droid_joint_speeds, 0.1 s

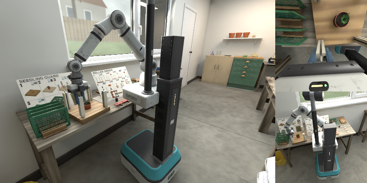R joints -81 37 102 0 41 70, 140 538 872, 0 1 -100, 20 -98 -1, 26. Torso joints 483. Base. Camera -638 767 1209, 69 -64 -35, -68 -73 0

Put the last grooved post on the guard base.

[-0.01, 0.06, -0.01, 0.00, -0.05, 0.01, 0.86, 0.000, 0.000, 0.000, 0.00]
